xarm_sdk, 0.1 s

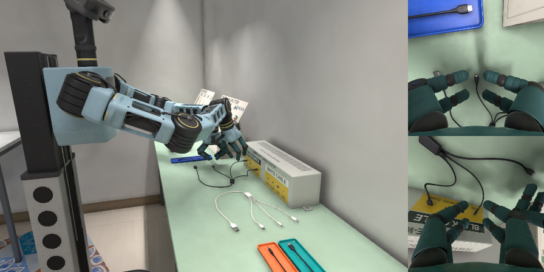R 583 40 79, 36 15 -92, -39 92 0, 25, tips 19 -20 131, 19 20 131, -19 20 131, -19 -20 131. L 500 140 26, 0 0 -100, 99 -12 0, 19, tips 19 18 109, 19 -18 109, -19 -18 110, -19 18 109. Base. Camera 235 -965 430, 20 95 -25, 98 -21 -3
right.set_servo_cartesian([583.3, 40.5, 78.9, -179.8, 22.8, -157.0])
right.set_gripper_position(188)
right.move_thumb(18.6, -20.4, 130.9)
right.move_index(18.6, 20.4, 131.3)
right.move_middle(-18.6, 20.1, 131.4)
right.move_ring(-18.6, -20.3, 131.3)
left.set_servo_cartesian([500.4, 139.7, 26.0, -179.9, 0.3, 83.0])
left.set_gripper_position(147)
left.move_thumb(18.6, 17.6, 109.2)
left.move_index(18.6, -18.0, 109.2)
left.move_middle(-18.6, -18.2, 109.5)
left.move_ring(-18.6, 17.9, 109.5)
base.move(0.0, 0.0, 0.0)

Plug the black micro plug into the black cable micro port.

right.set_gripper_position(189)
right.move_thumb(18.6, -20.1, 131.2)
right.move_index(18.6, 20.5, 131.2)
right.move_middle(-18.6, 20.6, 131.2)
right.move_ring(-18.6, -20.2, 131.3)
left.set_servo_cartesian([500.8, 142.1, 15.3, -179.8, 0.3, 84.5])
left.move_thumb(18.6, 17.9, 108.9)
left.move_index(18.6, -18.2, 109.3)
left.move_middle(-18.6, -18.3, 109.4)
left.move_ring(-18.6, 17.3, 109.0)
base.move(0.0, -0.1, 0.0)
